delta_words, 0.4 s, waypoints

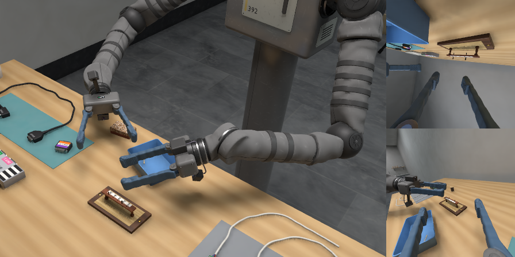R -186 698 855, 26 16 -95, -97 0 -26, 124. L -116 690 726, -95 27 -17, 18 0 -98, 60. Camera 798, 3 60 80, 100 -6 0

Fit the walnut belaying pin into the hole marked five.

R right 0 tipaway 0 L right 17 up 9 away 3 tipaway 0
